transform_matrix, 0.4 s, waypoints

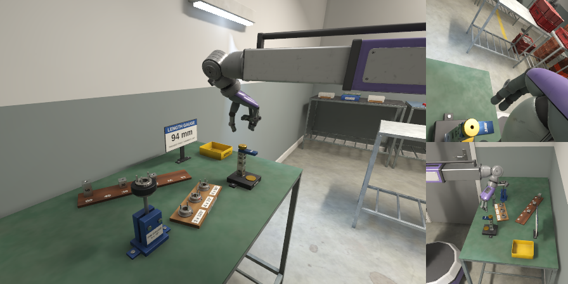R 625 -282 212, 1 -1 -100, -83 -55 0, 51, tips 14 13 122, 23 79 123, 6 79 123, -8 32 78, -18 32 70. Base. Camera 553 423 400, 23 -91 -33, -97 -25 1
matrix: 0.551 -0.835 0.008 0.625 -0.834 -0.551 -0.010 -0.282 0.013 -0.001 -1.000 0.212; gripper: 0.051; thumb: 0.014 0.013 0.122; index: 0.023 0.079 0.123; middle: 0.006 0.079 0.123; ring: -0.008 0.032 0.078; little: -0.018 0.032 0.070
base: 0.000 0.000 0.000

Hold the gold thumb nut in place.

matrix: 0.551 -0.835 0.008 0.625 -0.835 -0.551 -0.006 -0.283 0.009 -0.003 -1.000 0.220; gripper: 0.047; thumb: 0.015 0.017 0.122; middle: 0.006 0.079 0.122
